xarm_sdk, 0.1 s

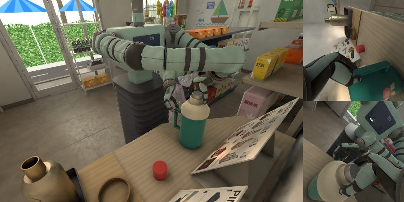R 467 -51 259, 0 1 -100, -97 24 1, 67, tips 13 -1 104, 18 80 105, 3 78 105. L 378 -73 159, 69 15 -71, -22 98 0, 12, tips 13 -25 105, 18 -49 105, 4 -50 105. Base. Camera 746 -506 559, -68 52 -53, 63 78 -4
right.set_servo_cartesian([467.0, -50.5, 258.7, 179.7, 0.2, -104.0])
right.set_gripper_position(712)
right.move_thumb(13.0, -0.9, 103.9)
right.move_index(17.9, 80.0, 104.7)
right.move_middle(3.2, 78.3, 104.8)
left.set_servo_cartesian([377.9, -73.4, 158.9, -179.7, 45.1, -167.3])
left.set_gripper_position(129)
left.move_thumb(12.7, -24.6, 104.5)
left.move_index(17.6, -49.2, 105.2)
left.move_middle(4.2, -49.7, 105.1)
base.move(0.0, 0.0, 0.0)

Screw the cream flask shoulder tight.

right.set_servo_cartesian([467.7, -50.4, 260.3, 180.0, 0.0, -79.0])
right.set_gripper_position(705)
right.move_thumb(13.4, -1.4, 103.5)
right.move_index(17.7, 79.6, 104.4)
right.move_middle(3.2, 78.1, 104.8)
left.set_servo_cartesian([377.7, -73.2, 158.4, -179.8, 45.2, -167.4])
left.set_gripper_position(0)
left.move_thumb(18.5, -63.7, 83.4)
left.move_index(15.9, -19.2, 86.6)
left.move_middle(4.3, -38.7, 100.0)
